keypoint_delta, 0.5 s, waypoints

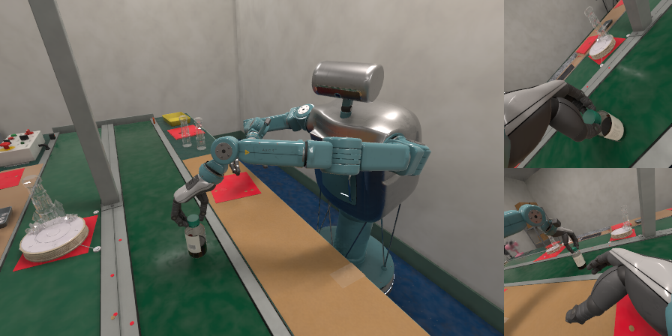R -11 428 798, 32 47 -82, -93 0 -37, 88, tips 15 -5 124, 21 98 125, 5 98 125. L -171 448 545, 0 100 0, 94 0 34, 25, tips 15 -26 124, 25 -64 125, 6 -67 125. Camera 567, -1 47 88, 100 2 0

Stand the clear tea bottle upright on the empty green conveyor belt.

R500500500504500502496500498t500500500i500500500m500500500 L500496500507499503493500497t500504500i500496500m500496500
